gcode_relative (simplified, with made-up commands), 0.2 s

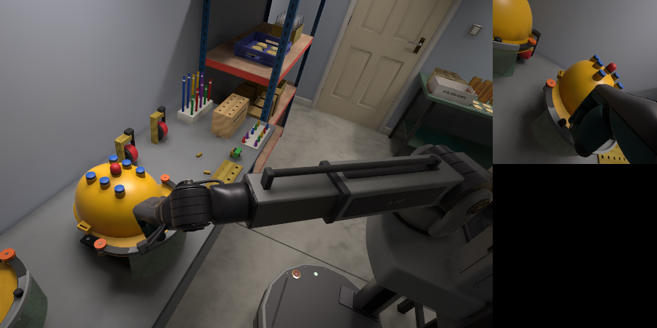R 650 377 206, 2 0 -100, 94 -33 2, 0, tips 21 45 80, 18 49 119, 6 36 87, -9 32 78, -20 32 71. Base. Camera 395 671 782, 18 -74 -65, -91 -38 18

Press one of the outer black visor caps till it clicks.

G91 G1 X1.6 Y8.1 Z-1.5
